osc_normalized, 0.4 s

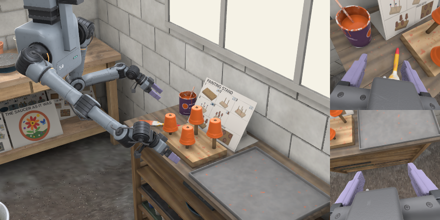R 734 -298 1177, 38 52 -76, 80 -59 0, 94. L 381 484 1032, 73 18 -66, 23 -97 -1, 74. Base. Camera 1303 -1848 2300, -31 82 -48, 94 35 -1

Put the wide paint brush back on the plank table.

[0.000, 0.000, 0.000, 0.000, 0.000, 0.000, -1.00, -0.011, 0.011, 0.029, -0.009, -0.027, -0.004, -1.00, 0.000, 0.000, 0.000]
